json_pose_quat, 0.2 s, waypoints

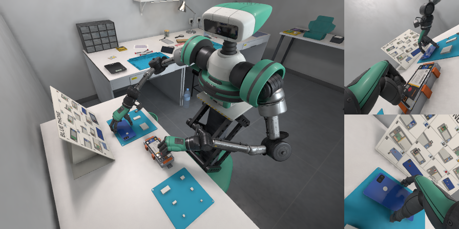R 538 -253 821, 0 0 -100, 100 0 0, 92, tips 15 -7 124, 24 100 126, 6 100 125, -10 40 66, -21 39 59. L 458 47 865, 45 -36 -82, -63 52 -58, 0, tips 21 -44 80, 18 -46 124, 6 -44 74, -10 -40 66, -23 -39 60. Base. Camera 719 472 1527, -45 -60 -66, -81 59 2
{"right": {"position": [0.538, -0.253, 0.821], "rotation": [0.001, 0.706, 0.708, 0.000], "gripper": 0.092, "thumb": [0.015, -0.007, 0.124], "index": [0.024, 0.100, 0.126], "middle": [0.006, 0.100, 0.125], "ring": [-0.010, 0.040, 0.066], "little": [-0.021, 0.039, 0.059]}, "left": {"position": [0.458, 0.047, 0.865], "rotation": [0.132, -0.404, 0.863, -0.273], "gripper": 0.000, "thumb": [0.021, -0.044, 0.080], "index": [0.018, -0.046, 0.124], "middle": [0.006, -0.044, 0.074], "ring": [-0.010, -0.040, 0.066], "little": [-0.023, -0.039, 0.060]}, "base": [0.000, 0.000, 0.000]}

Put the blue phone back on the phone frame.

{"right": {"position": [0.537, -0.253, 0.819], "rotation": [0.002, 0.706, 0.708, 0.001], "thumb": [0.015, -0.007, 0.125], "middle": [0.006, 0.101, 0.125], "ring": [-0.010, 0.040, 0.067]}, "left": {"position": [0.458, 0.046, 0.868], "index": [0.018, -0.047, 0.124], "ring": [-0.010, -0.040, 0.067]}}
